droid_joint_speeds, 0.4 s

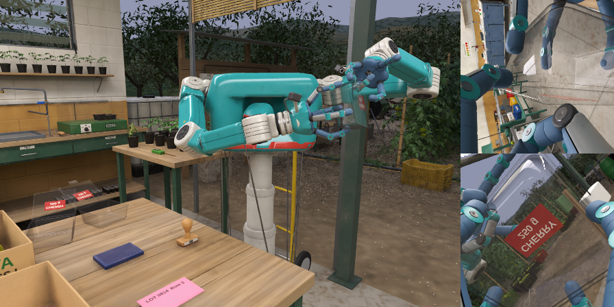R joints 59 8 -34 65 131 -34 100, 560 136 392, 16 96 24, 4 24 -97, 96, tips 0 -62 123, 61 0 124, 0 47 123, -59 0 124. L joints 71 71 -47 114 -110 47 -100, 560 182 445, 73 -53 -43, -66 -43 -61, 67, tips 0 -16 81, 37 0 124, 0 -97 107, -31 0 123. Torso joints 581. Camera 1351 -146 451, -98 1 -21, 1 100 0

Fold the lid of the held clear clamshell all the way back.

[0.00, 0.00, 0.00, 0.01, 0.00, 0.00, 0.00, 0.36, 0.000, -0.003, -0.001, 0.000, 0.003, 0.000, 0.000, 0.000, 0.000, 0.000, 0.003, 0.000, -0.10, 0.13, 0.03, -0.07, 0.20, -0.12, -0.24, 0.51, 0.000, -0.009, 0.020, -0.001, 0.000, 0.001, 0.000, 0.000, 0.000, 0.000, 0.000, 0.000, 0.000]
